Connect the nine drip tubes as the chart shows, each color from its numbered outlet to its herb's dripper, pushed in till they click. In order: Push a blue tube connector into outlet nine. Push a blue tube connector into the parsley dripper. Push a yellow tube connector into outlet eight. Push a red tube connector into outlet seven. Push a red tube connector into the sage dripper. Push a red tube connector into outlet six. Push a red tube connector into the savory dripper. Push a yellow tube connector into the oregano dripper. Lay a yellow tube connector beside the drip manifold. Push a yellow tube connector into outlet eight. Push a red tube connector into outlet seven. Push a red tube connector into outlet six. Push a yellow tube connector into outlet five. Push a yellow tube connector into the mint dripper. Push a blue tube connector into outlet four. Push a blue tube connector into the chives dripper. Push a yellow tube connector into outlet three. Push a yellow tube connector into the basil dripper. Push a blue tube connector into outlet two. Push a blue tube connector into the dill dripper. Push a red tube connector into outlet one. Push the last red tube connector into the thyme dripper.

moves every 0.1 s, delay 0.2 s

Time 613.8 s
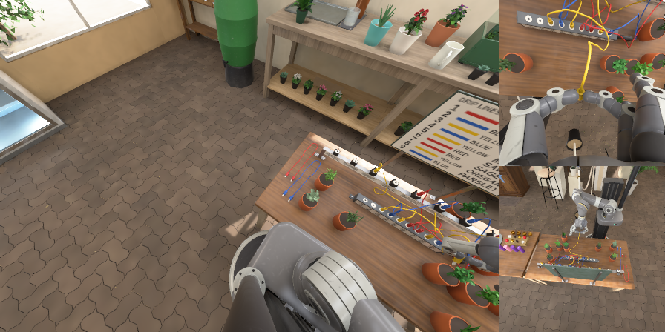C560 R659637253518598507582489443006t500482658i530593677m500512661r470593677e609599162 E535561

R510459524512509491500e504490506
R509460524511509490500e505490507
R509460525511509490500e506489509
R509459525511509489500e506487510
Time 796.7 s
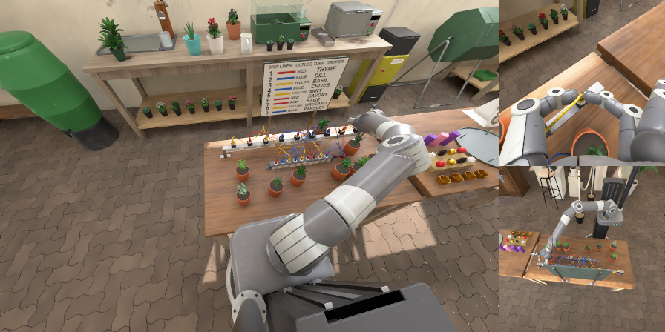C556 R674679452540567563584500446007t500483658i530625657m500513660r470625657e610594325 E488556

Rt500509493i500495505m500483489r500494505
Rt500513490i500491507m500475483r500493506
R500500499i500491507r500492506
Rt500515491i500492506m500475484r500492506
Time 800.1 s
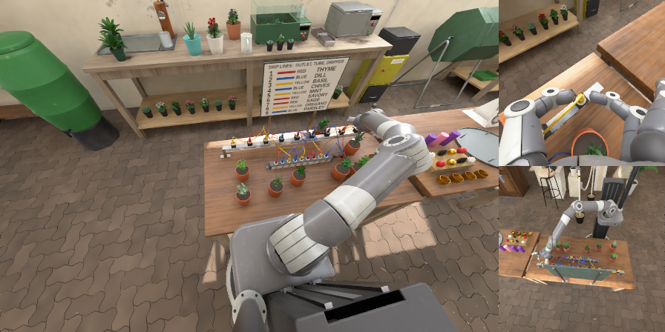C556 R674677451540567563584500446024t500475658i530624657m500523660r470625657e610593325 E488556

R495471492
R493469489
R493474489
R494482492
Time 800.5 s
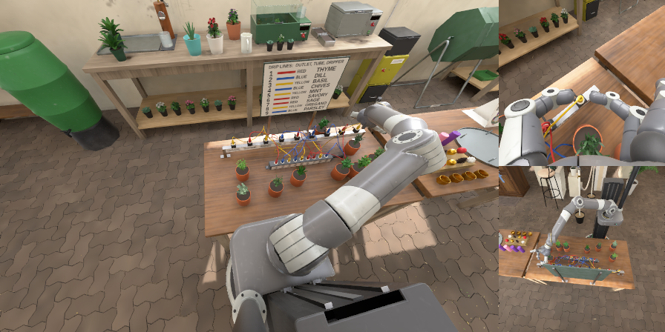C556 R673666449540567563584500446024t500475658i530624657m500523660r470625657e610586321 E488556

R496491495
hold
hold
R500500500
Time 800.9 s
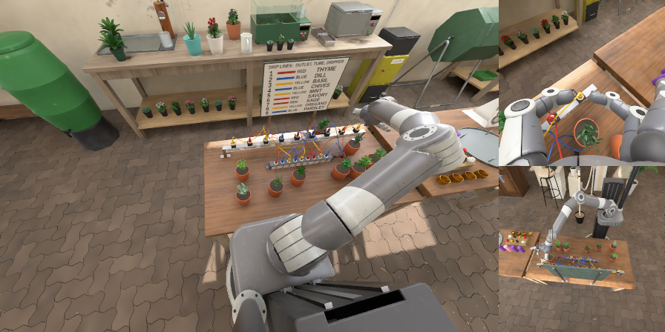C556 R671659446540567563584500446024t500475658i530624657m500523660r470625657e609577317 E488556

hold
hold
R499494496499500501500t500496500m500504500
R498486491498500502500t500487501m500513501
R497475483496500502500t500485508m500519512
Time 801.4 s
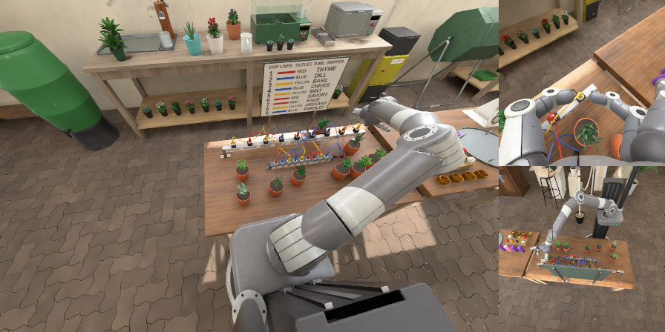C556 R670658445540567562584500446025t500475658i530624657m500523660r470625657e609577315 E488556

R496468475494500503500t500485511m500516512
R495467468494500504500
R495471462493499505500
R497477456493499505500t500495503
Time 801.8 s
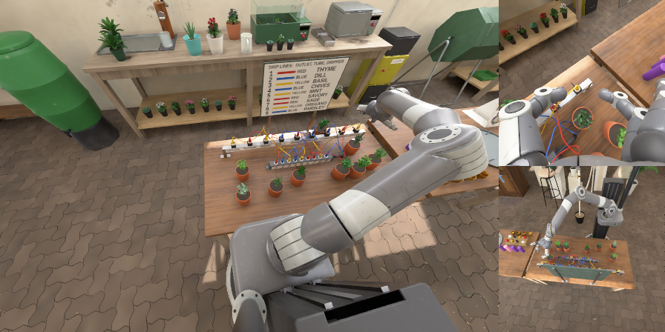C556 R669647437538572558584500446059t500460666i530624657m500542671r470625657e609571309 E488556

R498483453493500505500t500498501
R499486451493500505500
R498487451493499505500t500502498
R499488452493499505500
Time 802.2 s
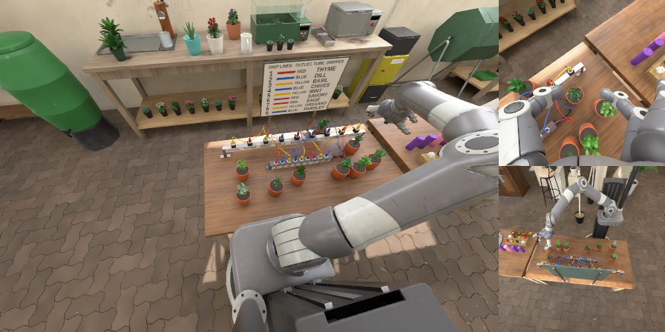C556 R668638417533579551584500446065t500454671i530624657m500543672r470625657e609562295 E488556

R499489456494500504500t500501500
R499493468495500503500
R499495480496500502500
R499498491498500502500
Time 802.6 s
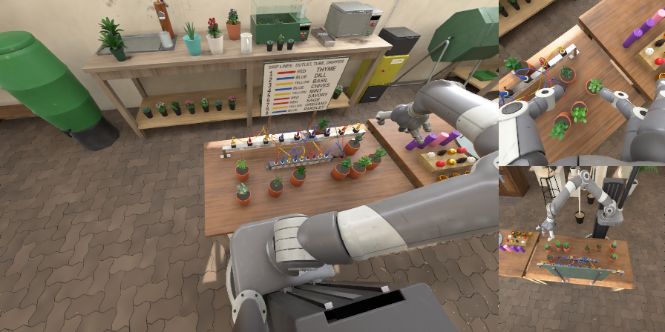C556 R667633398529585544584500446064t500456670i530624657m500543672r470625657e607555280 E488556

R500500496
hold
hold
hold
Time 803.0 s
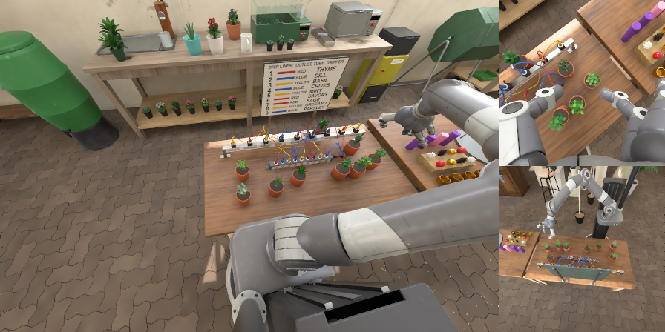C556 R667632394527586542584500446064t500455670i530624657m500543672r470625657e606554277 E488556

hold
hold
hold
hold
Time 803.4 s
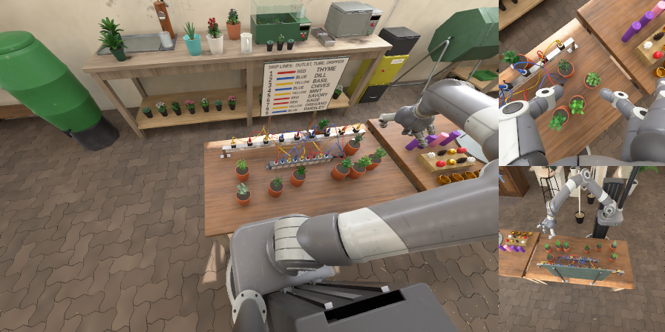C556 R667632394527586542584500446064t500455670i530624657m500543672r470625657e606554277 E488556

hold
hold
hold
hold
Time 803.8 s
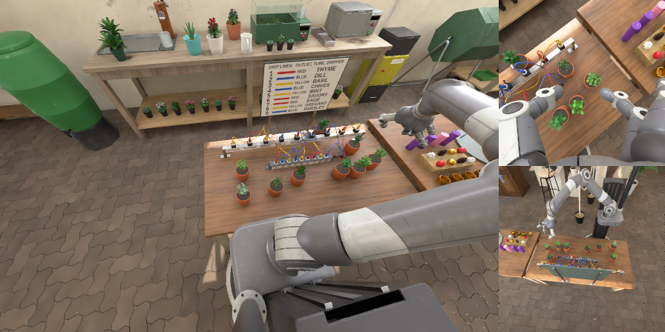C556 R667633394527587542584500446064t500455670i530624657m500543672r470625657e606554277 E488556

done
